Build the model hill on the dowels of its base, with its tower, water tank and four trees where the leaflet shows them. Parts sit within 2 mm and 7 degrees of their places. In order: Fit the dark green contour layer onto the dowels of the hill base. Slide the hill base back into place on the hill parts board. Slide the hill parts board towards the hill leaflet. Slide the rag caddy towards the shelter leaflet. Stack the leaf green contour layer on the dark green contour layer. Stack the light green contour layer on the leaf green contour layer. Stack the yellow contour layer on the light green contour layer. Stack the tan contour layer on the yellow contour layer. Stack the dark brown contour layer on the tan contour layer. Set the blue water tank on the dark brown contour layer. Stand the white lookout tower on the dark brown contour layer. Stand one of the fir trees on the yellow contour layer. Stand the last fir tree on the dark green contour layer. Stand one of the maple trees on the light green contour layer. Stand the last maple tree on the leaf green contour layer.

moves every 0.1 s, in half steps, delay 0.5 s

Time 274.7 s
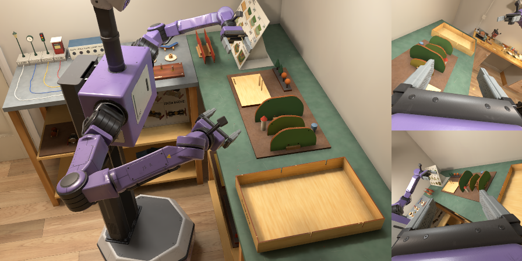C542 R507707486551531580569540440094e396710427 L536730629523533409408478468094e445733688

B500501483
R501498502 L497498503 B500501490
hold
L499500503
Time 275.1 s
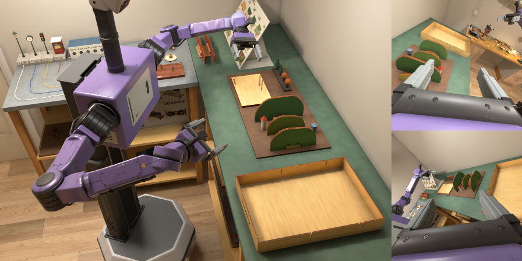C542 R498707474560530574562540433094e383710428 L542730614513533407405478479094e457734683

R501500502
hold
L500500500
hold
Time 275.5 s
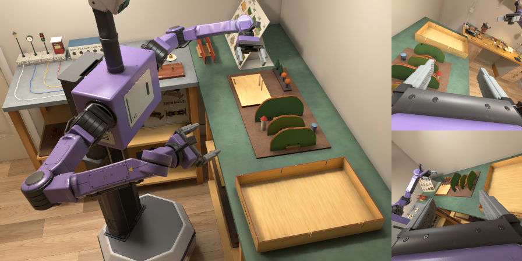C542 R494707470563531571559540430094e378709429 L544730608509533406404478483094e461734681

hold
B500500500 E503501
E520506
E550515
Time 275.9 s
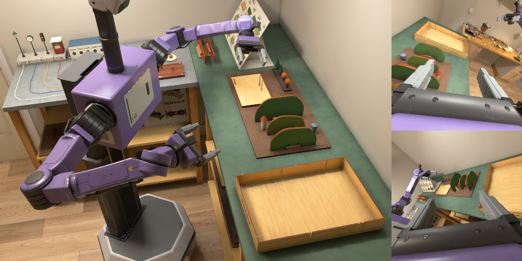C542 R495707471563531571559540430094e378709428 L544730608509533406404478483094e461734681

E586525
E616534
E632538
E632538
E614533
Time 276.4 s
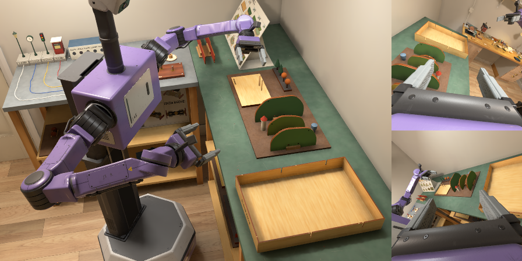C542 R495707471563531571559540430094e378709428 L545730608509533406404478483094e461734681

E582524
hold
hold
hold
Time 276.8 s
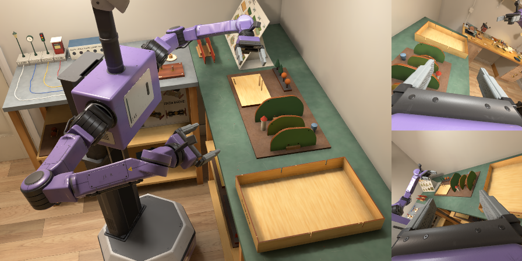C542 R495707471563531571559540430094e378709428 L545730608509533406404478483094e461734681

hold
hold
hold
hold
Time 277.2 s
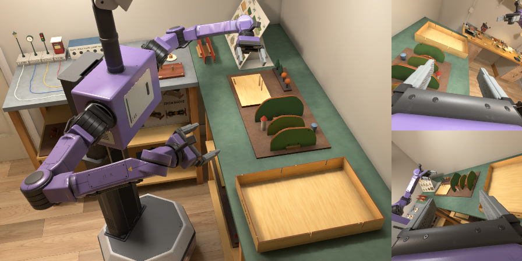C542 R495707471563531571559540430094e378709428 L545730608509533406404478483094e461734681

L500500500502500501500
L501506503506498505500
L503518503517494512500
L505534509530488520500
L509548513544482529500e511460505
L514560517559474535500e520442505
L521568522569464542500e528434502
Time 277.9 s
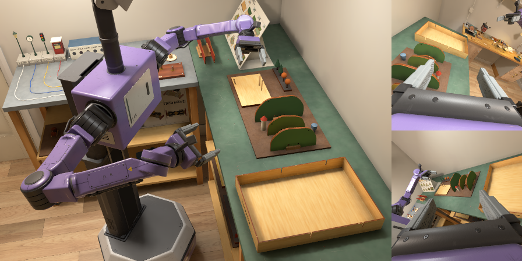C542 R495707471563531571559540430094e378709428 L545730608509534406404477482094e461733681

L528572526578452542500e539432496
L539570526582442537500e554434487
L547564521584432529500e564438474
L555556509580424518500e573444469
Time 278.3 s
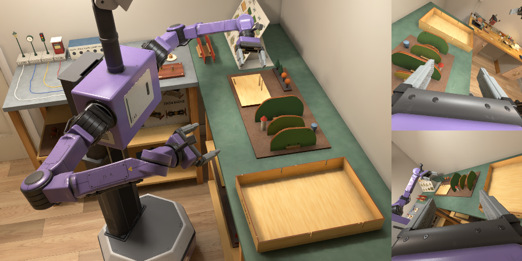C542 R495707471563531571559540430094e378709428 L546736610510552415409470470094e462729682

L562546495570420505500e582454460
L567538478559418491500e585466453
L566528460545420478500e585486448
Re501500498 L562522445531424470500e580514444
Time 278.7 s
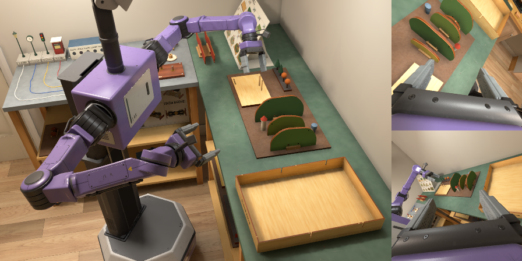C542 R495707471563531571559540430094e378709428 L550747614515583447428472436094e469719680

Re501500498 L556518433516428465500e574532443
Re498500499 L547516429501436463500e563542447
L538514431492444464500e550544452
L527510440488452468500e537542462
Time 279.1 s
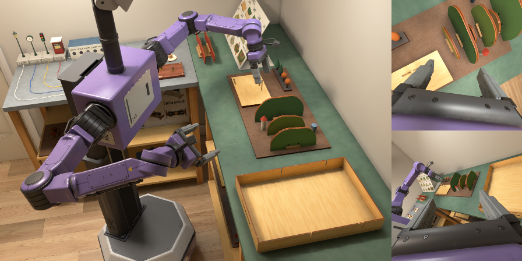C542 R495707471563531571559540430094e378710428 L560754612528595486461498408094e481713674

L520506452486462474500e527536470
L514504465489474482500e519526478
L507502479492484488500
L505502489
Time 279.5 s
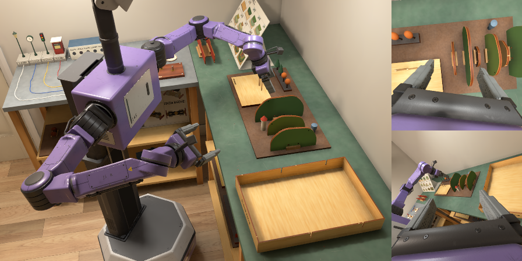C542 R495707471563531571559540430094e378710428 L568756602546589505496508400094e491717666

hold
L501500498
hold
hold
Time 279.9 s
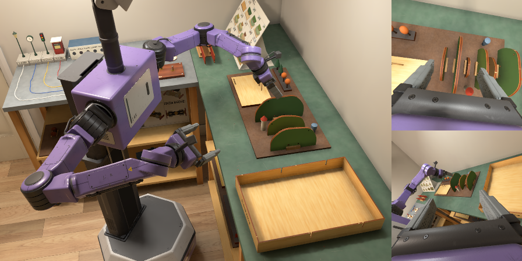C542 R495707471563531571559540430094e378710428 L570757596554583508513501401094e495722661

L500500500500500500460
L504504502500500500460
L514518504500502500460
L524536504500502500470
L535550505
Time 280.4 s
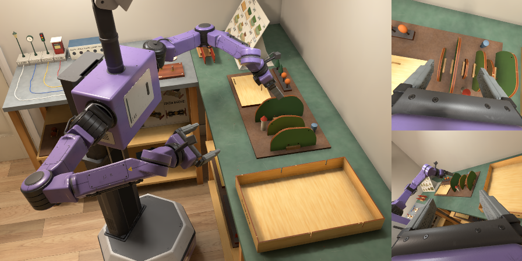C542 R495707471563531571559540430094e378710428 L570757595555583509515500401094e495722661

L541558507
L539554506
L531546505
L519530502
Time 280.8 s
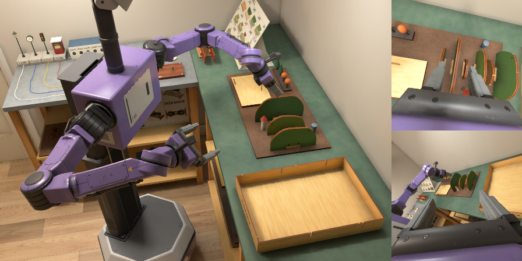C542 R495707471563531571559540430094e378710428 L572759596555583508514500401024e495723661

hold
L504506502
L502502501500500500476
hold
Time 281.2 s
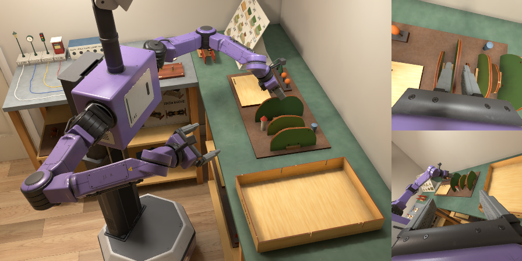C542 R495707471563531571559540430094e378710428 L578767596555583508514500401024e497725659

hold
hold
L500496500
L500474500
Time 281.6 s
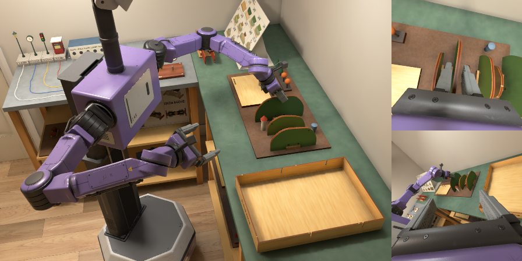C542 R495707471563531571559540430094e378710428 L579769597555583508514500401013e497726659

L500444500
L502406501504504495500
L501376503510510492500e505468498
L502364510520516485500
L503368519526522481500
L506396531530526476500
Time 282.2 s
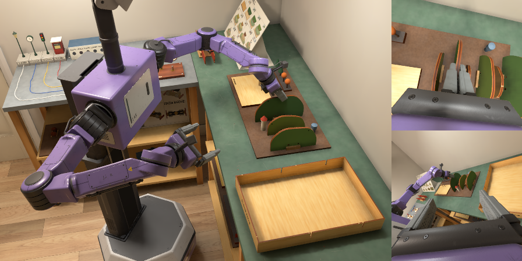C542 R495707471563531571559540430094e378710428 L579768597555583508514500401008e497725658

L507426543533528475500
L507456552534530474500
L508474556536532474500
L509488559536532473500
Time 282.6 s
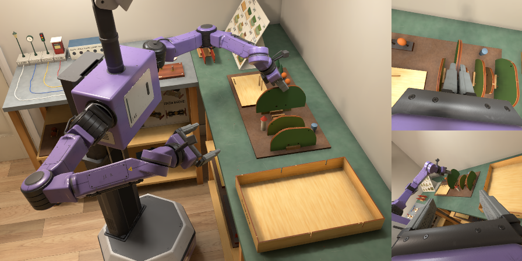C542 R495707471563531571559540430094e378710428 L579751597559580510509505401008e497720659

L506498560536532473500
L504506559536532473500
L500510559536532474500
L493516558536532474500
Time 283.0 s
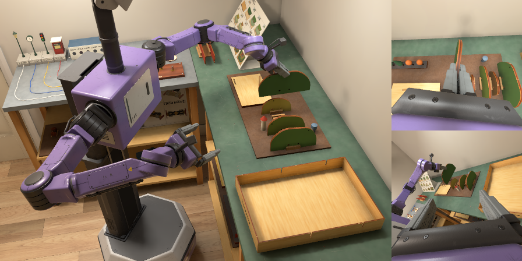C542 R495707471563531571559540430094e378710428 L580739603571570513497522402008e493718664

L486520560536530474500
L478524558536530473500
L470528557536530473500
L460532554536532473500
